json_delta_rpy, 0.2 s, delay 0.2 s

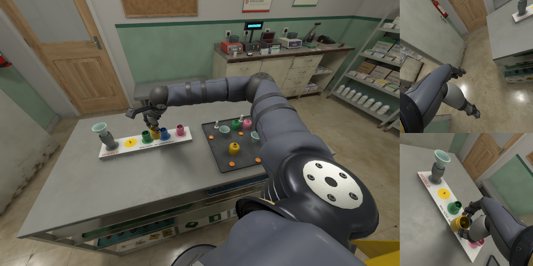R 603 -200 161, -1 0 -100, 100 4 -1, 32, tips 15 22 124, 24 69 125, 6 69 125, -10 43 56, -22 42 51. L 350 506 296, 0 0 -100, -100 0 0, 96, tips 15 12 123, 21 -106 124, 4 -106 125, -13 -107 122, -28 -104 102. Base. Head -41 45. Camera 113 -53 594, 54 -46 -70, -65 -76 0

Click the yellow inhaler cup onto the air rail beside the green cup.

{"right": {"position": {"x": 36.5, "y": 29.9, "z": -9.6}, "rotation": {"roll": -0.1, "pitch": 0.5, "yaw": 0.5}, "grip": 0.18}}
